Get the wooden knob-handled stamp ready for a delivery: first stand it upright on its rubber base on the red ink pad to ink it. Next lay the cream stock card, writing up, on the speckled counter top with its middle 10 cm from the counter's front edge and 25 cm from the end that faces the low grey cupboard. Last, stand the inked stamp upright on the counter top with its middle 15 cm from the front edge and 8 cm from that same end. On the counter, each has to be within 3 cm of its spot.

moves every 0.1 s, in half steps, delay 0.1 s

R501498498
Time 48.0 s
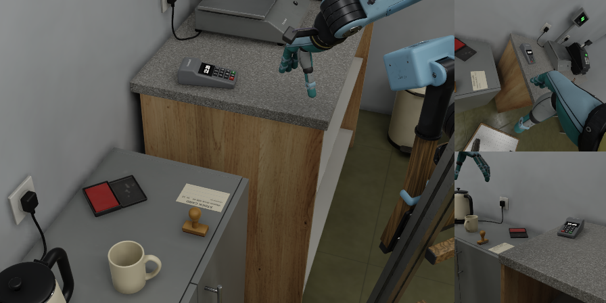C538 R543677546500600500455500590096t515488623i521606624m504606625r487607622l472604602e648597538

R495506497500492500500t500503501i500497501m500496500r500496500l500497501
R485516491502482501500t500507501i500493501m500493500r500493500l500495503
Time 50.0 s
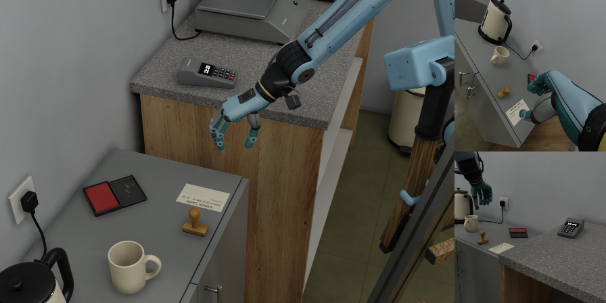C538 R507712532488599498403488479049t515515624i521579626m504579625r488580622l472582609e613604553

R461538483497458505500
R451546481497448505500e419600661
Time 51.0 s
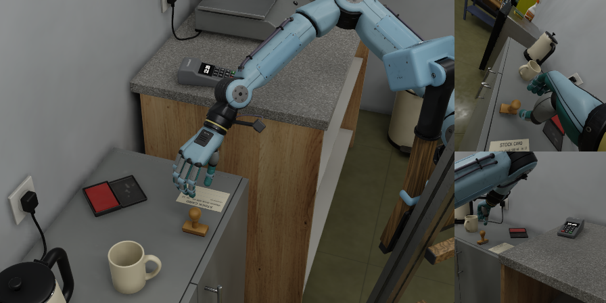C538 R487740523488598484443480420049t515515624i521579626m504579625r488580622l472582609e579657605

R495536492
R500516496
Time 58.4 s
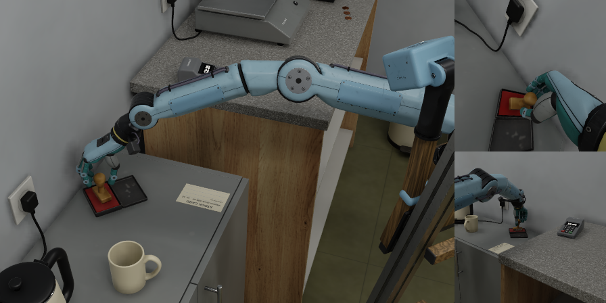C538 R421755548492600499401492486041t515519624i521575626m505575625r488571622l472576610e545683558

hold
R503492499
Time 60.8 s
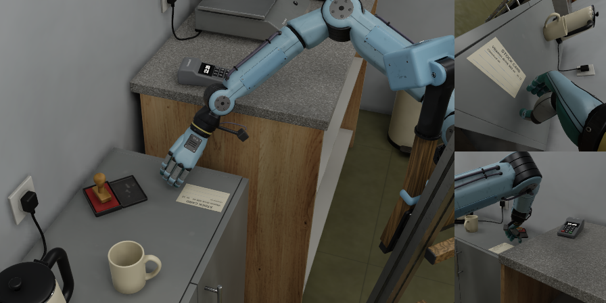C538 R472764565463590522465508407044t515517624i521576626m505576625r488577622l473579610e576668608

hold
R501512498
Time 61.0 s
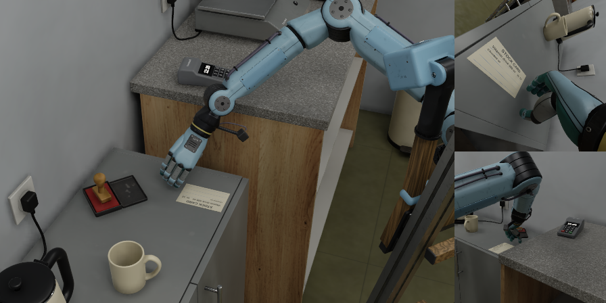C538 R472764565463590522465508407044t515517624i521576626m505576625r488577622l473579610e576668608

R504526498
R515530495
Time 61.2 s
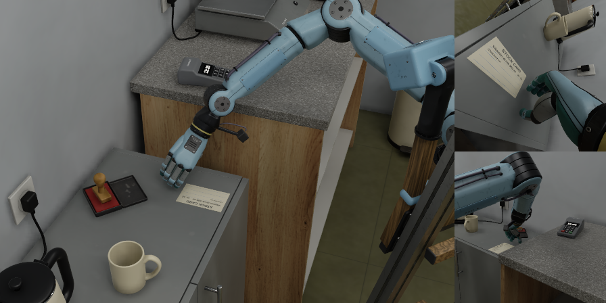C538 R472766565463590522465508407044t515517624i521576626m505576625r488577622l473579610e576668608

R530524490
R547512485
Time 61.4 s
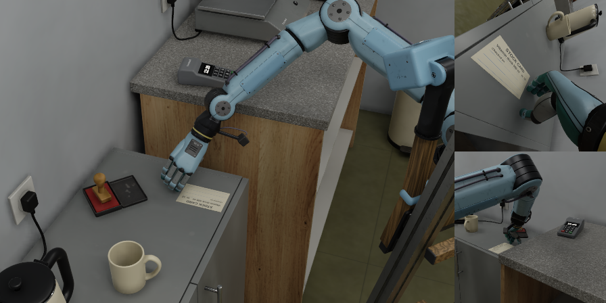C538 R473768564463590522464508407044t515517624i521575626m505576625r488577622l473579610e575670608

R561512481
R569510477i502502500
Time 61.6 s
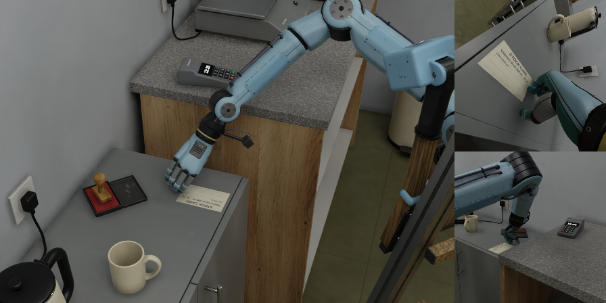C538 R476768563462590522464507407043t515517624i519574625m505576625r488577622l473579610e576668608

R570510478i502503500
R566510480
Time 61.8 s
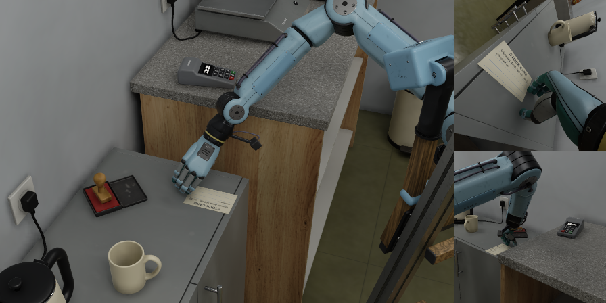C538 R481769561462590521464507407043t515517624i519574625m505576625r488577622l473579610e578664608

R558508482i503504501
R541508488i503504501
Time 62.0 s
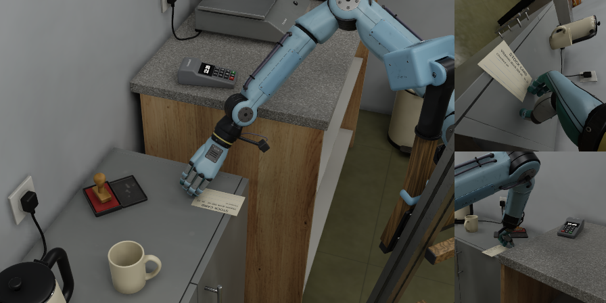C538 R486769559462590521464507407043t515517624i519575625m505576625r488577622l473579610e580660607

hold
Ri504504501
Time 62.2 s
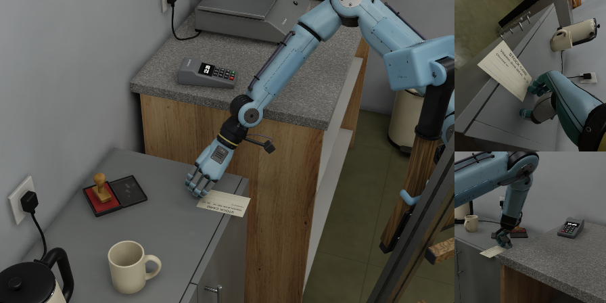C538 R489769558462590521464507407044t515517624i519575625m505576625r488577622l473579610e581657606

hold
Ri504504501
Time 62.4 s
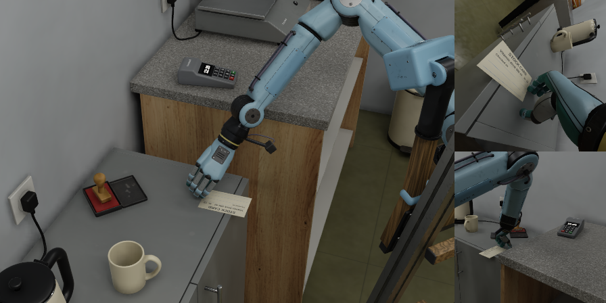C538 R490768558462590521464507407044t515517624i520576625m505576625r488577622l473579610e581657606

Ri504504501
Ri504504501
Ri504504501
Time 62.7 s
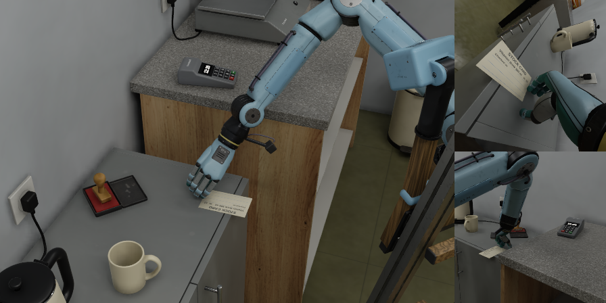C538 R490768558462590521464507407044t515517624i521576625m505576625r488577622l473579610e581657606

Ri503503501r500499500l500502500
R504500500505496496500t500504500i501498500m499496500r500496500l500498500
R503482502507490493500t500505500i500496500m499495500r500495500l500497500
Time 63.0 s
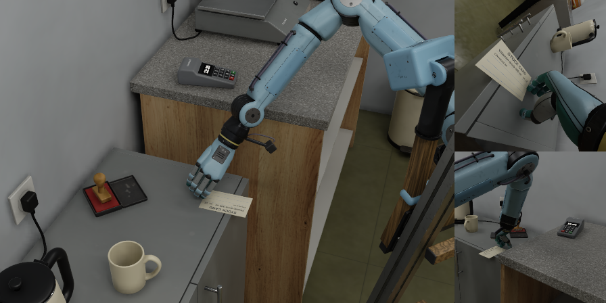C538 R490768558462590521464507407044t515517624i521576625m504576625r488577622l473580610e581657607

R506464499512480489500t500505500m500495500r500495500
R511446493517472484500t500504500i500496500m500496500r500496500l500497500
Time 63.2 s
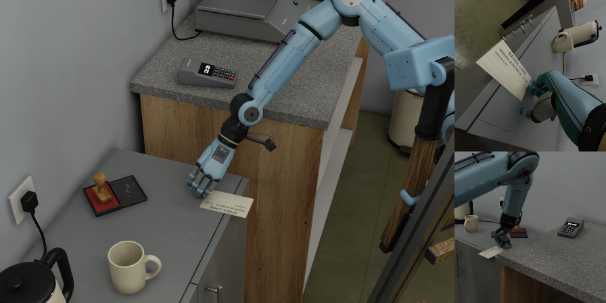C538 R490766559464591522469510405036t515521624i521573625m504572625r488572622l473577610e582657607

R526448481523460481500t500502500i500499500m500499500l500495500
R546460472529450480500t500506499i500497500m500498500
